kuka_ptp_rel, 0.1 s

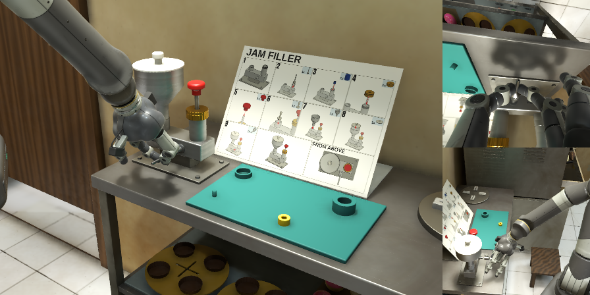R joints 82 28 78 141 -27 14 -120, 494 26 71, 40 31 -86, -62 78 0, 0, tips 0 -12 175, 30 94 176, 0 11 177, -30 95 176. Torso joints 660. Base. Camera 261 -991 562, 32 85 -41, 93 -36 -1

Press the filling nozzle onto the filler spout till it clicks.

PTP_REL {A1 -0.40, A2 0.30, A3 -0.36, A4 -0.18, A5 -0.05, A6 0.06, A7 0.01}
GRIP(0.0)
